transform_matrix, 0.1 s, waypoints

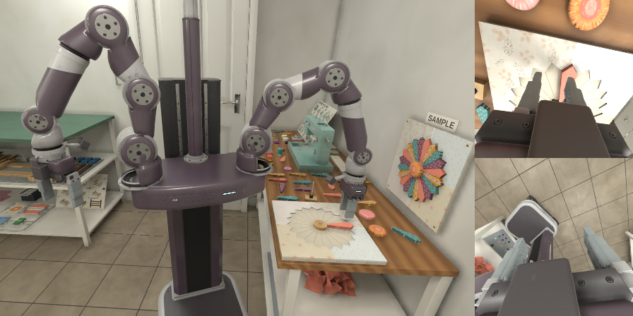R 93 -393 196, 0 0 -100, -56 -83 0, 94. L 200 504 65, 1 0 -100, 95 -32 1, 40. Base. Camera 801 -123 576, -88 29 -38, 30 95 3
right matrix: 0.830 -0.558 0.004 0.093 -0.558 -0.830 -0.003 -0.393 0.005 0.000 -1.000 0.196; gripper: 0.094
left matrix: 0.323 0.946 0.007 0.200 0.946 -0.323 0.004 0.504 0.006 0.006 -1.000 0.065; gripper: 0.040
base: 0.000 0.000 0.000

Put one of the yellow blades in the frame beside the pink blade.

right matrix: 0.830 -0.558 0.004 0.093 -0.558 -0.830 -0.004 -0.392 0.006 0.001 -1.000 0.196
left matrix: 0.332 0.943 -0.001 0.150 0.943 -0.332 -0.006 0.607 -0.006 0.001 -1.000 0.067
base: 0.000 0.000 -0.001
